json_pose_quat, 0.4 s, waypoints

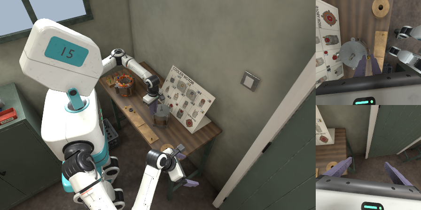R 490 -297 1022, 61 3 -79, 4 -100 0, 128. L 445 168 932, 0 0 -100, -86 -52 0, 18. Camera 243 -632 1891, 19 65 -73, 96 -28 0
{"right": {"position": [0.490, -0.297, 1.022], "rotation": [0.006, -0.947, -0.021, -0.321], "gripper": 0.128}, "left": {"position": [0.445, 0.168, 0.932], "rotation": [0.001, 0.871, -0.491, -0.001], "gripper": 0.018}}

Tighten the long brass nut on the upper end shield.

{"right": {"position": [0.490, -0.297, 1.021]}, "left": {"position": [0.445, 0.169, 0.932], "rotation": [0.002, 0.998, -0.057, 0.000]}}
